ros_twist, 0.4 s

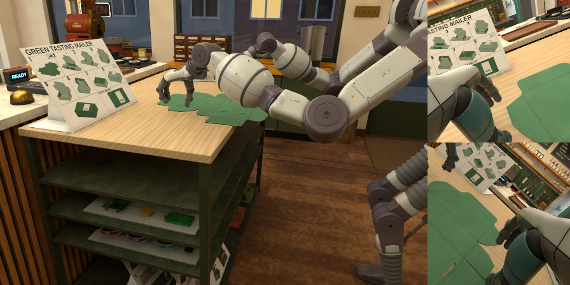R 833 -165 923, 29 -3 -96, 93 27 27, 63, tips 21 16 154, 30 99 154, 6 100 154. L 951 182 914, 16 -25 -95, -99 0 -17, 62, tips 22 -16 153, 30 -99 154, 6 -99 155. Base. Camera 469 1294 1240, 26 -88 -39, -96 -29 1

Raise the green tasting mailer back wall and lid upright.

right_twist: {linear: {x: -0.105, y: 0.099, z: -0.003}, angular: {x: -0.19, y: -0.08, z: 0.62}}
right_gripper: {position: 0.062}
right_thumb: {thumb_x: 0.000, thumb_y: 0.000, thumb_z: 0.000}
right_index: {index_x: 0.000, index_y: 0.000, index_z: 0.000}
right_middle: {middle_x: 0.000, middle_y: 0.000, middle_z: 0.000}
left_twist: {linear: {x: 0.059, y: 0.018, z: -0.006}, angular: {x: -0.59, y: 0.08, z: -0.23}}
left_gripper: {position: 0.062}
left_thumb: {thumb_x: 0.000, thumb_y: 0.000, thumb_z: 0.000}
left_index: {index_x: 0.000, index_y: 0.000, index_z: 0.000}
left_middle: {middle_x: 0.000, middle_y: 0.000, middle_z: 0.000}
cmd_vel: {linear: {x: 0.000, y: 0.000}, angular: {z: 0.000}}
